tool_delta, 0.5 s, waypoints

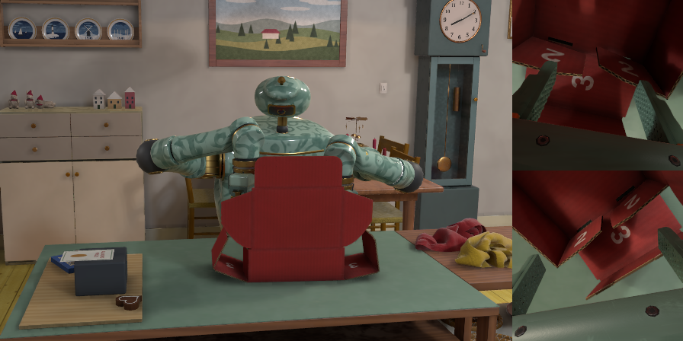R -19 410 1578, 2 100 1, -36 1 -93, 110. L 207 454 1598, -2 100 1, -13 -1 99, 76. Base. Camera 545, 0 18 98, 100 -1 0

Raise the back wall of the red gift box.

R494516499506504541500 L499500511501499500501 B500500500
